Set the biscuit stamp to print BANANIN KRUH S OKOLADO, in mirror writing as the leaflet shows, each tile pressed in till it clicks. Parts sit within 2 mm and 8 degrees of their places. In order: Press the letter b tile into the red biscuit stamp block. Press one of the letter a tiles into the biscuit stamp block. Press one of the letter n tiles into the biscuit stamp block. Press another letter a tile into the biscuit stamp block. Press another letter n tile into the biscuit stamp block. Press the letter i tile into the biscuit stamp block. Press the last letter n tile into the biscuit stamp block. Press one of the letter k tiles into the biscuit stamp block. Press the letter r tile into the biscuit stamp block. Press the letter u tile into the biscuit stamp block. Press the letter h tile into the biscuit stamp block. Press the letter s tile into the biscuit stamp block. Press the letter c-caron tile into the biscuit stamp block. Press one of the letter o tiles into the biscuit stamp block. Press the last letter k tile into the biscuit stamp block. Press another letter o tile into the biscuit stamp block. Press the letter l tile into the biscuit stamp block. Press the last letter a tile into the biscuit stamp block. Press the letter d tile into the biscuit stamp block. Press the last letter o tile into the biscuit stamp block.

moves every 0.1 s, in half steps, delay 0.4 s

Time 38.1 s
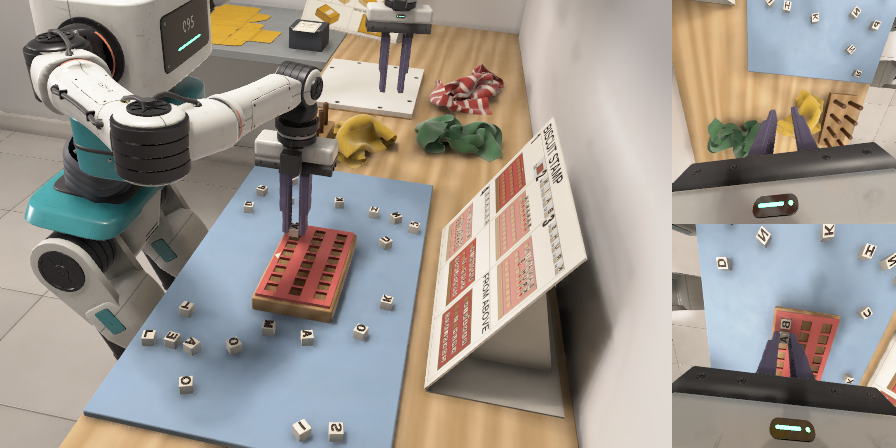C533 R489651475500600500598500479017e450579411 L535617565500600500400500496028e490556625

R500504500
hold
hold
R500508500
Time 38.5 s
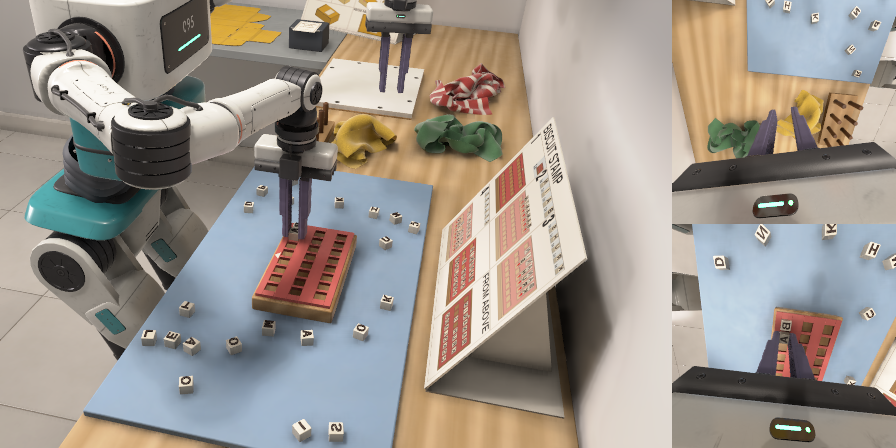C533 R489653475500600500598500479017e450580411 L535617565500600500400500496028e490556625

R500518500
R500522500
R500528500
R500528500
R500526500
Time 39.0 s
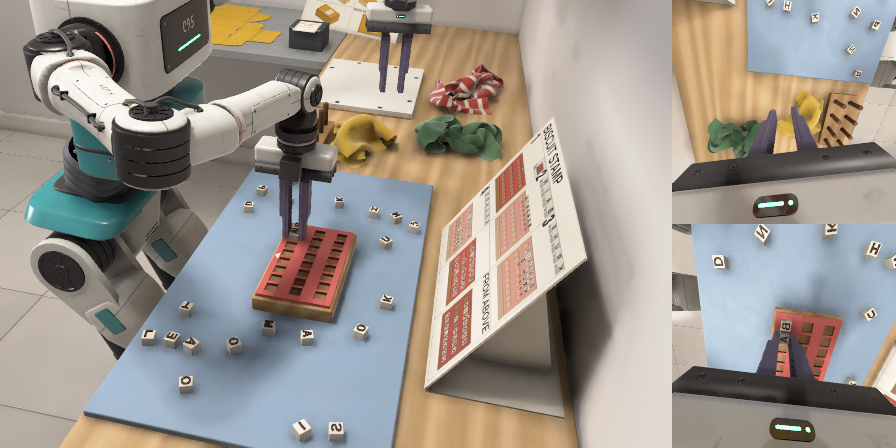C533 R489653475500600500598500479017e450580411 L535617565500600500400500496028e490556625

R499514499
R499502499501500501510
R500500500
hold
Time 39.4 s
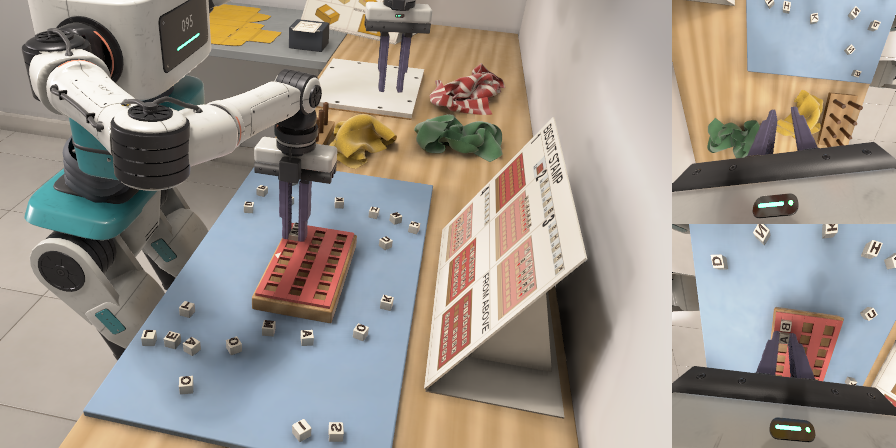C533 R489653475501600499598499479017e451580411 L534617565500600500400500496028e490556625

hold
hold
hold
hold
